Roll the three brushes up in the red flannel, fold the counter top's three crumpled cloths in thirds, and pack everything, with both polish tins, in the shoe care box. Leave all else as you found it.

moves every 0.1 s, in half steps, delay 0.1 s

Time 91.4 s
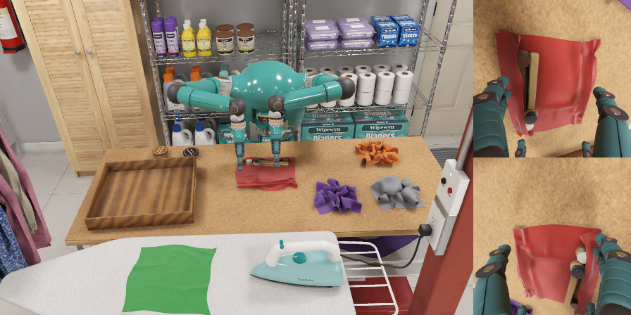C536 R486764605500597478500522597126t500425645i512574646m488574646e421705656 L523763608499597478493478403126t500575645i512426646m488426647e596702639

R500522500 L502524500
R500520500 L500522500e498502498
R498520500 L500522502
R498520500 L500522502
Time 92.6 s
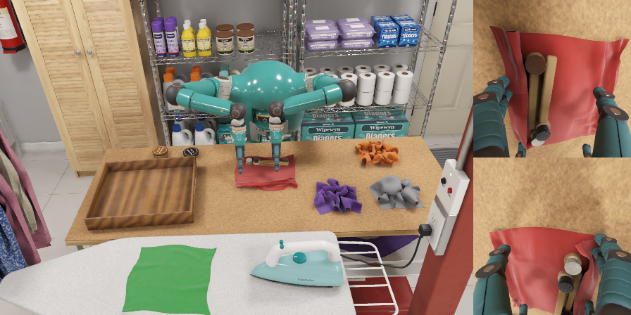C536 R486770614500598478500522598126t500424645i512574646m488571648e418707657 L524770615498598478493478403126t500575645i512426647m488429647e598703639

R499504527m500504499 L501502524
R499502527498500500500 L501502524m500495498
R501504524m500507497 L501502522
R501504516m500508497 L501502514m500495498
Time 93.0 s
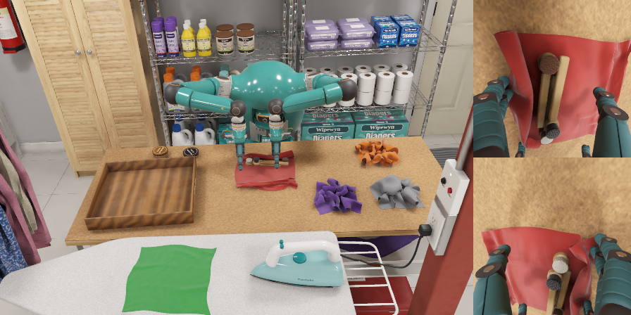C536 R486770618500597478500522597126t500424645i512574646m488570648e416706658 L524770619499598478493478403126t500575645i512426647m488428647e599702639

Rm500509496 L499502506m500495498
Rm500509496 Lm500495498
Rm500508496
Lm500495499
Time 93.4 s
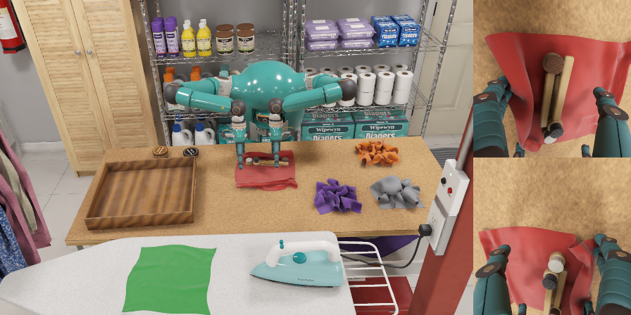C536 R487771619500598478500522598126t500424645i512574646m488576646e416706658 L524770620499598478493478403126t500575645i512426647m488426646e599702639

hold
Rm500503499
Rm500501500 Lm500498499
Rm500500501
R499502504m500499501 L501504506m500499499
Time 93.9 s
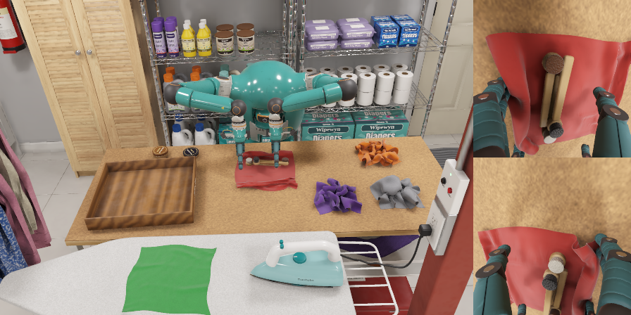C536 R487771619500598478500522598126t500424645i512574646m488578645e416706658 L524770620499598478493478403126t500575645i512426647m488424646e599702639

R500504508m500499501 L502504510
R500506512m500499501 L501504514
R501506514 L501504516
R500506518m500502499 L502504518
